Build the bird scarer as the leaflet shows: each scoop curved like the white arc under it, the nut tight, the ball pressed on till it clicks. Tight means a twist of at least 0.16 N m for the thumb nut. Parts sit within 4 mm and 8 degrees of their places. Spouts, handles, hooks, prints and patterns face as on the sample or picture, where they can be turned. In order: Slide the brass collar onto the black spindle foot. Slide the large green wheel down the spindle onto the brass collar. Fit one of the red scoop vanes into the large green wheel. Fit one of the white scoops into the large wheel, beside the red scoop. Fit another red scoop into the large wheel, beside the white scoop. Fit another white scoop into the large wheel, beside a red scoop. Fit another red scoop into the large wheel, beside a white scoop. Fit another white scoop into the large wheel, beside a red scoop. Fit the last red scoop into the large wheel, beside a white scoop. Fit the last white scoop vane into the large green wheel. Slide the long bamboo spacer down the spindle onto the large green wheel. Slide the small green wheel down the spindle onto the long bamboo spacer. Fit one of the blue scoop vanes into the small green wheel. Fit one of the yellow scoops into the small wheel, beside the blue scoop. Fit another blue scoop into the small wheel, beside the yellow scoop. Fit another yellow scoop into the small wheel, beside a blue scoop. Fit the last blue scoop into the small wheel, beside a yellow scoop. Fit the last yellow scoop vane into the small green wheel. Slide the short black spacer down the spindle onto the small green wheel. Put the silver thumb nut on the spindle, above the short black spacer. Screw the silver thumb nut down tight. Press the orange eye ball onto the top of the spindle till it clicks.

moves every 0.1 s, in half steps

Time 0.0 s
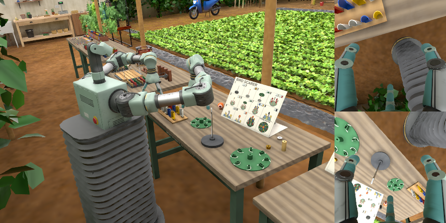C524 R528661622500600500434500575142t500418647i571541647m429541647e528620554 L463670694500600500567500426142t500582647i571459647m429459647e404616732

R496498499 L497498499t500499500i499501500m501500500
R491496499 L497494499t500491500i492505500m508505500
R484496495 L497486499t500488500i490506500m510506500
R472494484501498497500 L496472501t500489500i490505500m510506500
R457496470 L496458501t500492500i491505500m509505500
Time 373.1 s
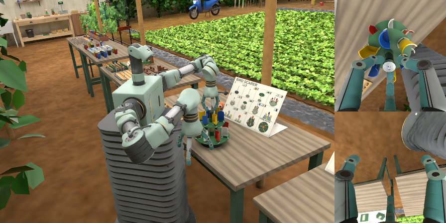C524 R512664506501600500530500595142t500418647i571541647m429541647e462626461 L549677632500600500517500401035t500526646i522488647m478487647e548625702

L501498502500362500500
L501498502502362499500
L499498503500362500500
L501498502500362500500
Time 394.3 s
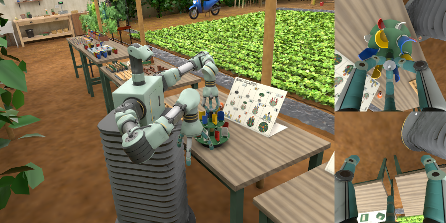C524 R512664506501600500530500595142t500418647i571541647m429541647e462626461 L549677633500600500406500467023t500519646i518491646m484489646e546620704

L499494503500640500500t500485493i479510488m519508490
L499494503502640499500
L499496503500640500500t500487494i480509490m517508492
L498496501500608500500t500494497i491505496m508504496
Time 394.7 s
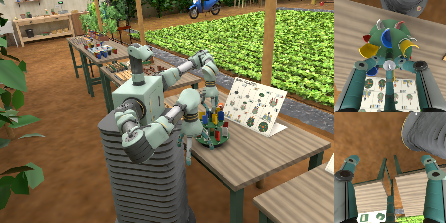C524 R512664506501600500530500595142t500418647i571541647m429541647e462626461 L549677633500600500411500546023t500518646i518489647m484489646e545618704

L498496501500564500500t500501500i501501500m500500499
Lt500502500i502500500m499499499
Lt500503500i503500500m499498499
Lt500504500i503499500m499498500
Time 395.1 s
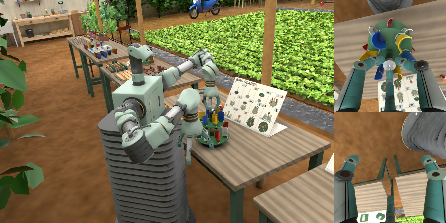C524 R512664506501600500530500595142t500418647i571541647m429541647e462626461 L549677633500600500428500569028t500521646i520489647m482488646e545617704

Lt500503500
Lm499499500
L498498501500498500500i501500500
L498498501500468500500
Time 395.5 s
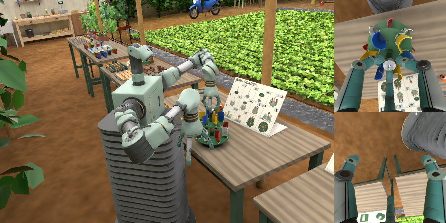C524 R512664506501600500530500595142t500418647i571541647m429541647e462626461 L549677633500600500427500568032t500524646i522488647m481486646e545617703

L498498501500426500500t500501500m499500500e502502499
L499498503500388500500i500499500m498501501
L499498503500372500500t500501501
L498496501500366500500t500501501
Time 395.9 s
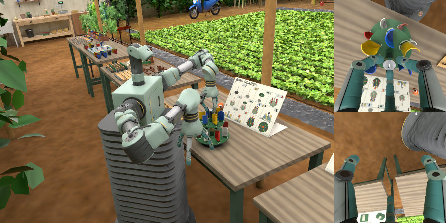C524 R512664506501600500530500595142t500418647i571541647m429541647e462626461 L549677633500600500401500514034t500525646i522487647m479487647e545617704

L496498501500366500500m499500500
L498498501500364500500
L498498501500366500500
L498498501500364500500
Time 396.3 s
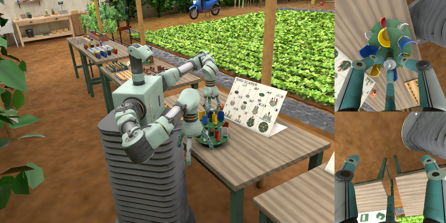C524 R512664506501600500530500595142t500418647i571541647m429541647e462626461 L549677633499600500420500440035t500525647i522487647m478487647e546621704

L498498501500364500500
L497498503502364499500
L498498501502366499500
L496498501502366499500
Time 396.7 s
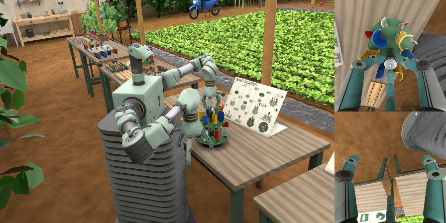C524 R512664506501600500530500595142t500418647i571541647m429541647e462626461 L549677633499600500486500401035t500525647i522487647m478487647e547624703

L498498501499366498500
L498498501499364498500
L498496501499364498500
L498498501500364500500
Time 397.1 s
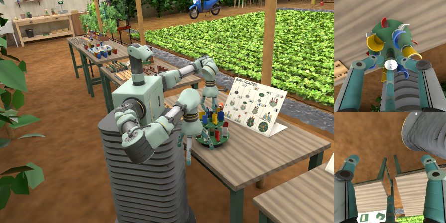C524 R512664506501600500530500595142t500418647i571541647m429541647e462626461 L549677633500600500560500420035t500525647i522487647m478487647e548627703

L498498501500366500500
L498498501500366500500e505518496
L498498501500366500500
L498498501500364500500
